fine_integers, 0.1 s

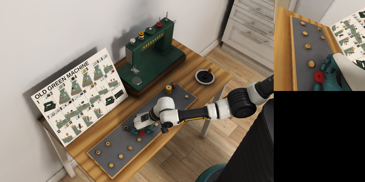R 590 -195 7, 0 0 -100, 100 9 0, 23, tips 17 21 107, 17 74 107, 6 44 74, -10 40 66, -21 40 59. Base. Camera 619 471 1222, 0 -61 -80, -100 0 0
58985,-19467,668,-21151,-23214,-25,2278,1651,2087,10652,1653,7351,10746,613,4379,7389,-998,3998,6621,-2142,3956,5907,0,0,0

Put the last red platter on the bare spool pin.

59064,-19447,488,-21152,-23213,-21,1544,1751,2587,10652,1753,6851,10746,614,4380,7400,-1001,4015,6546,-2164,4000,5859,17,7,1
